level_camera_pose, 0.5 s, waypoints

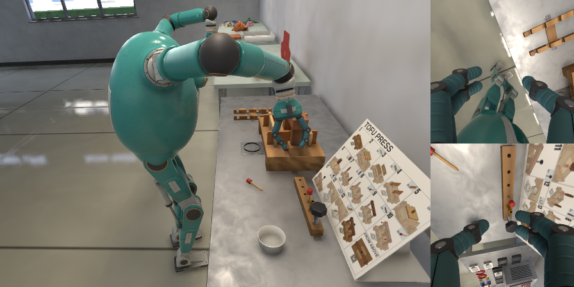R 232 457 753, 16 94 -31, 98 -17 -2, 36, tips 0 -27 145, 12 26 146, -12 26 146. L -29 350 1505, 1 100 0, 87 0 -50, 56, tips 0 37 146, 12 -36 147, -12 -36 146. Base. Camera 1418, -2 51 86, 100 5 0
R558614438516594469598483498036t500500500i500500500m500500500 L493588626501600500587500450056t500500500i500500500m500500500 B500500500

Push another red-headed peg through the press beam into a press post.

R570639422530576443589499545036i500501500m500501500 Lt500501500
